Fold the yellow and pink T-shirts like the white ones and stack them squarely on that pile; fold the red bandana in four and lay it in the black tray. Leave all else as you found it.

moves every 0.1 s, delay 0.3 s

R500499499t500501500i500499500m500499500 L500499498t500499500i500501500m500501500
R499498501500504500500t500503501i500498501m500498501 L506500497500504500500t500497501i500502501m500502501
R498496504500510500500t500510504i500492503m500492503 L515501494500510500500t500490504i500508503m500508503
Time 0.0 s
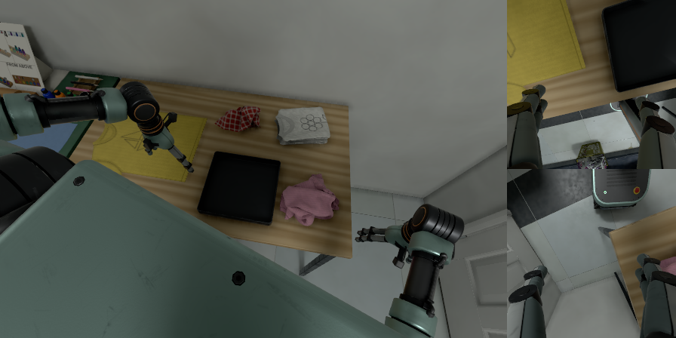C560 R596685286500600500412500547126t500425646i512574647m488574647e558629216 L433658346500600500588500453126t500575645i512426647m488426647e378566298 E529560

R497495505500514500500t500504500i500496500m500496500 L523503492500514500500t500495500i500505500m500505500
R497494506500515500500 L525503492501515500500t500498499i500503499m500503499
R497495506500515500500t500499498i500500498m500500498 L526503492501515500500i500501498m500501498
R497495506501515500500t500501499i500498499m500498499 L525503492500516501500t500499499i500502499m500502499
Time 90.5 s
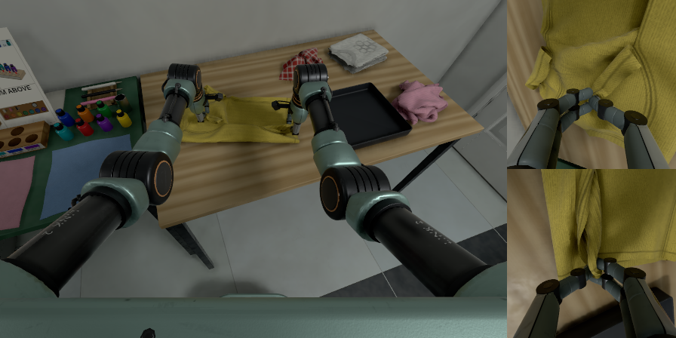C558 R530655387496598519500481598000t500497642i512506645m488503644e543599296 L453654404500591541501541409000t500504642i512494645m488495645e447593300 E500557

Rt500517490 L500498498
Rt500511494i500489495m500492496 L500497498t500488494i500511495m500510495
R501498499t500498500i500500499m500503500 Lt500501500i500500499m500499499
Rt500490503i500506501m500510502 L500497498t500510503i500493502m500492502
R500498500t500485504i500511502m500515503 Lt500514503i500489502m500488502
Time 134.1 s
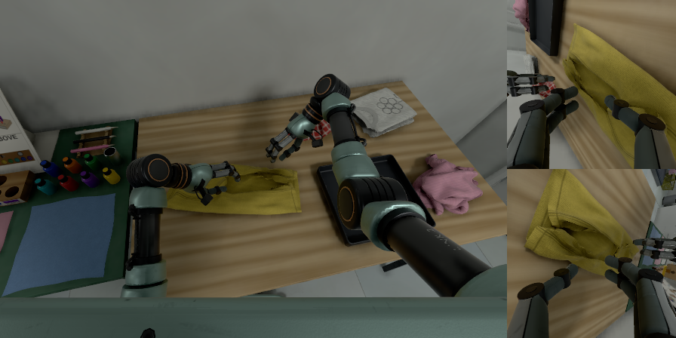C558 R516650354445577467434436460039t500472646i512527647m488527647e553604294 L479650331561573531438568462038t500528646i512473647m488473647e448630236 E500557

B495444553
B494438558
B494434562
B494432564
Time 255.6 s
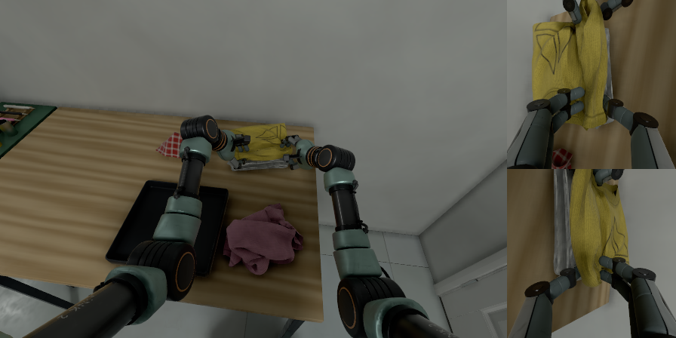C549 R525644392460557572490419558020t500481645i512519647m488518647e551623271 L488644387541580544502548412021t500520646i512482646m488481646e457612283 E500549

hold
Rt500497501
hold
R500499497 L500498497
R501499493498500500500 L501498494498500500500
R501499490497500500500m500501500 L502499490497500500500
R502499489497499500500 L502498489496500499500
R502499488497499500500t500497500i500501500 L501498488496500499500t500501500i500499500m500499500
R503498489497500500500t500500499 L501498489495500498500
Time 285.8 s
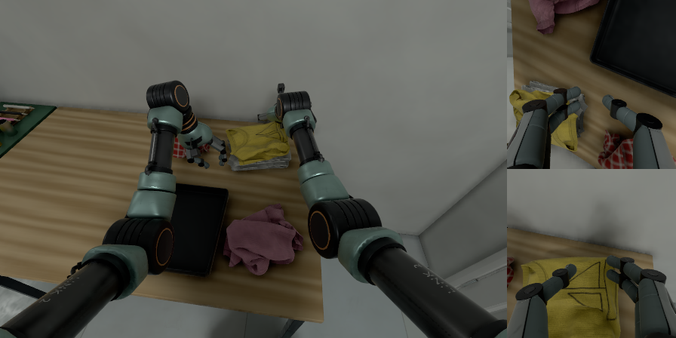C549 R515628415488570570599500517043t500470646i512529647m488529647e536597296 L467633369530595505406531484031t500525646i512477647m488477647e447606291 E500549

R502497482490499499500i500499500
R502498484492499499500t500499500
R502498487494499499500
R502499489495500500500
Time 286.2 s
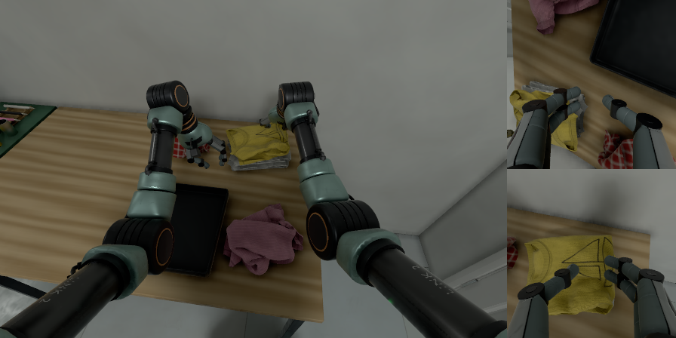C549 R516628406490582557599501517036t500473645i512526646m488526646e536597296 L467633369530595505406531484031t500525646i512477647m488477647e447606291 E500549

R502501492
R502502494499499501500
R501505495
R501507496
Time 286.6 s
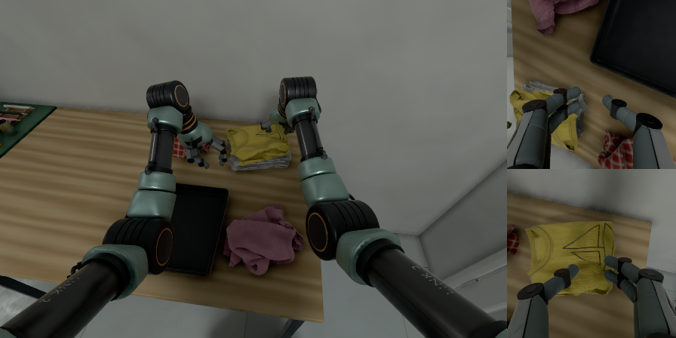C549 R517628400490587548598501518037t500472645i512526646m488526646e536597296 L467633369530595505406531484031t500525646i512477647m488477647e447606291 E500549

R500509496499500500500
R501510497
R501510497499500501500
R501510497
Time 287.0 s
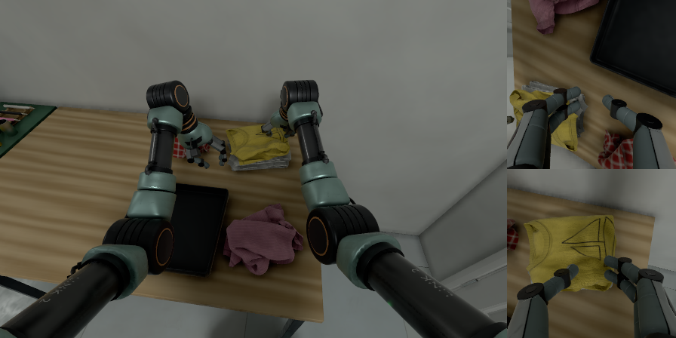C549 R517629399489587547598502518037t500472645i512526646m488526646e536599294 L467633369530595505406531484031t500525646i512477647m488477647e447606291 E500549

R500508496
R500508496
R500507497500499501500
R501508497
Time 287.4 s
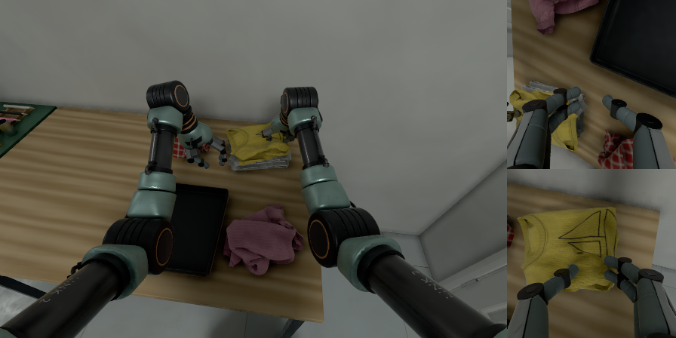C549 R517634398488588546598503518037t500472645i512526646m488526646e537600294 L467633369530595505406531484031t500525646i512477647m488477647e447606291 E500549

R501508497
R500507497
R500506497
R500506497
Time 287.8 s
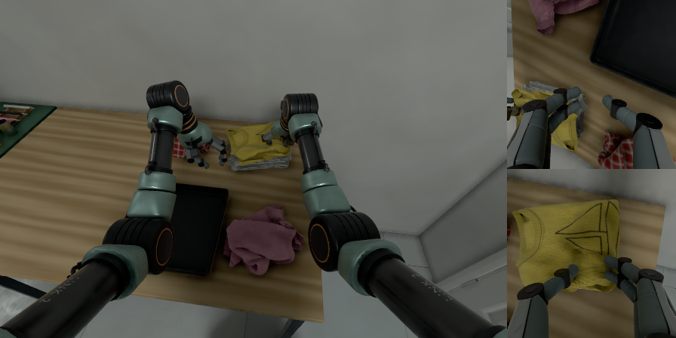C549 R517638397487588546598504519037t500472645i512526646m488526646e537602293 L467633369530595505406531484031t500525646i512477647m488477647e447606291 E500549

R501505497
R501503497499500500500
hold
hold
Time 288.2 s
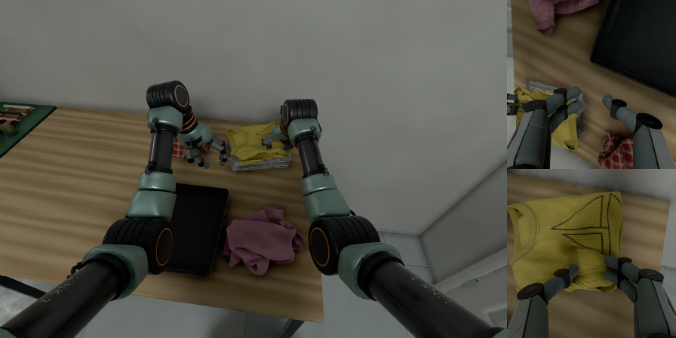C549 R517641396487588546598504519037t500472645i512526646m488526646e537603291 L467633369530595505406531484031t500525646i512477647m488477647e447606291 E500549

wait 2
R501499497500499501500
R501499496
R501500495499500501500
R501499495
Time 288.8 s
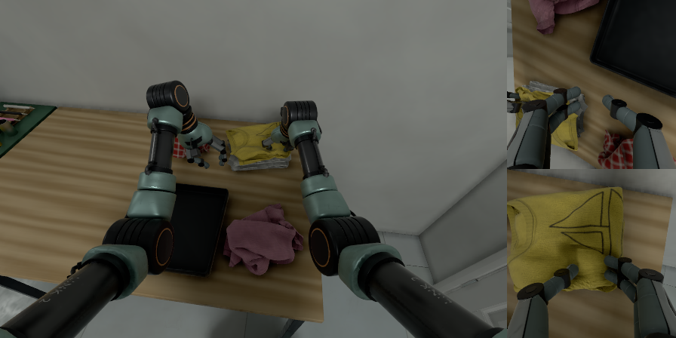C549 R518642396487588545598504519037t500472645i512526646m488526646e537603291 L467633369530595505406531484031t500525646i512477647m488477647e447606291 E500549

R501496496
R501492496500499500500
R500488497
R500485497
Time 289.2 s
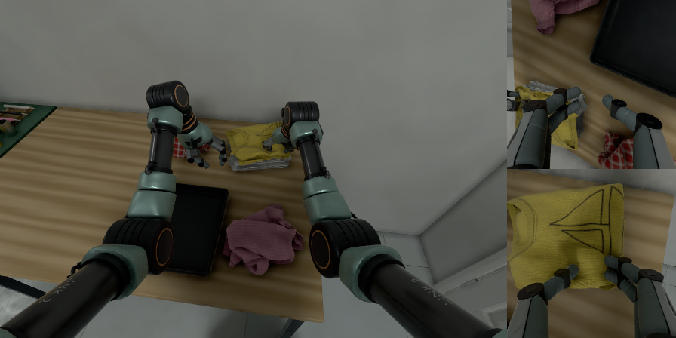C549 R518642394486589544598506520037t500472645i512526646m488526646e538604291 L467633369530595505406531484031t500525646i512477647m488477647e447606291 E500549

R501481498500500501500
R501480498
R501480498
R501482497
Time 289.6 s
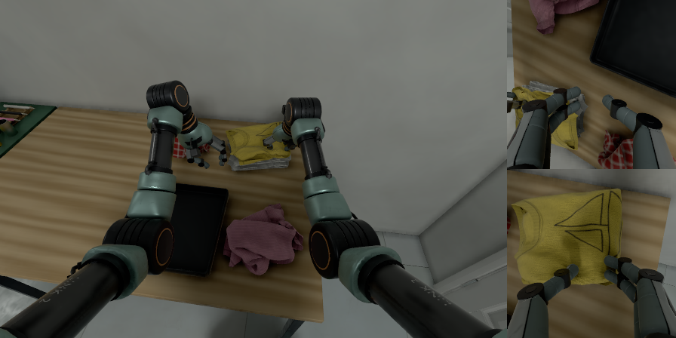C549 R518639394485589544598506520037t500472645i512526646m488526646e537604291 L467633369530595505406531484031t500525646i512477647m488477647e447606291 E500549

R501484497
R502487497500499500500
R504489496500498500500
R507490495500497499500
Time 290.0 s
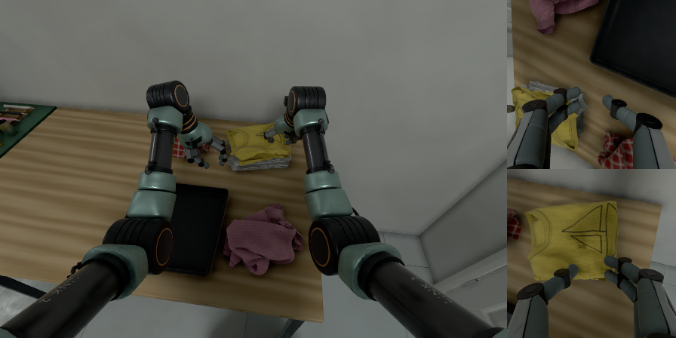C549 R518631393485588544598507520037t500472645i512526646m488526646e537603292 L467633369530595505406531484031t500525646i512477647m488477647e447606291 E500549

R510491494501496497500
R513491492502494496500
R516492491502493495500
R519492491502492494500
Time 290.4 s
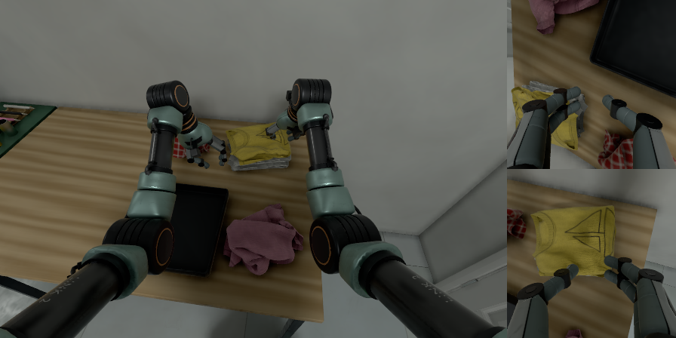C549 R520626392484589544597506523037t500472645i512526646m488526646e538603292 L467633369530595505406531484031t500525646i512477647m488477647e447606291 E500549

R521493490502490493500
R522494489502489492500
R525494489502488491500
R526494488502487490500
